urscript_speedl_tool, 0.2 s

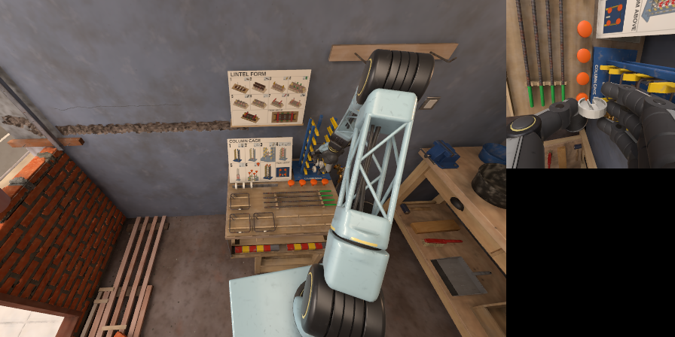R 393 828 789, -2 96 29, -5 -29 96, 39, tips 0 -30 175, 30 24 177, 0 32 179, -30 22 177. Base. Camera 1079, 0 74 68, 100 0 0

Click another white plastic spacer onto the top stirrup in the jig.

speedl(in_tool([-0.088, 0.149, 0.043, -0.06, 0.01, 0.00]), a=5)
rq_move(215)
set_thumb([0.000, 0.000, 0.000])
set_index([0.000, 0.000, 0.000])
set_middle([0.000, 0.000, 0.000])
set_ring([0.000, 0.000, 0.000])
set_base([0.000, 0.000, 0.00])
